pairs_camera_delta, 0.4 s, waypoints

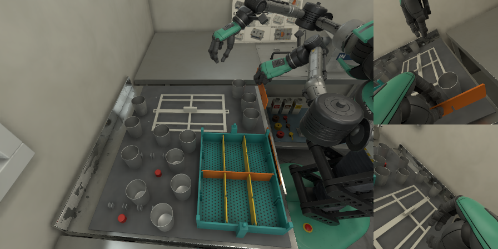R 135 -267 787, -8 75 65, -96 11 -25, 13, tips 15 33 124, 24 61 125, 6 61 125, -10 40 66, -21 39 59. L 316 -183 816, -4 46 89, 100 5 2, 0, tips 15 -39 124, 23 -52 125, 7 -53 125, -9 -40 59, -21 -40 53. Base. Camera 624, -7 -66 -74

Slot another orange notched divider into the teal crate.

R: position x=-39 y=-11 z=+11 rotation rx=+3.9 ry=-8.2 rz=-4.7 grip=+1 thumb thumb_x=+0 thumb_y=+0 thumb_z=+0 index index_x=+0 index_y=+0 index_z=+0 middle middle_x=+0 middle_y=+1 middle_z=+0 ring ring_x=+0 ring_y=+0 ring_z=+0 little little_x=+0 little_y=+0 little_z=+0 | L: position x=-48 y=+47 z=-72 rotation rx=-2.6 ry=-13.8 rz=-19.2 thumb thumb_x=+1 thumb_y=-14 thumb_z=-5 index index_x=-2 index_y=+8 index_z=-3 middle middle_x=-1 middle_y=+6 middle_z=-3 ring ring_x=-1 ring_y=-1 ring_z=-2 little little_x=+0 little_y=-1 little_z=-1 | base forward=+0 left=+0 turn_left=+0.0
